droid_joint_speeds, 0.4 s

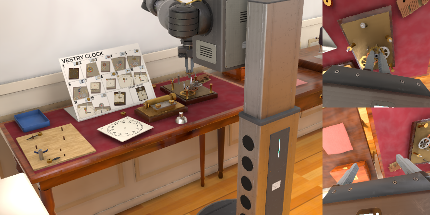R joints 111 53 -111 130 -79 7 165, 412 -337 227, 0 0 -100, 0 100 0, 110. L joints 95 -12 -113 79 -67 10 -28, 485 -65 125, -1 0 -100, -50 -87 0, 14. Torso joints 768. Base. Camera -1063 1053 738, 79 -48 -39, -54 -84 -5

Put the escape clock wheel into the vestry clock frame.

[0.00, 0.00, 0.00, 0.00, 0.00, 0.00, -0.01, 0.00, -0.04, -0.02, -0.03, -0.04, 0.02, -0.02, -0.01, 1.00, 0.000, 0.000, 0.000, 0.000]
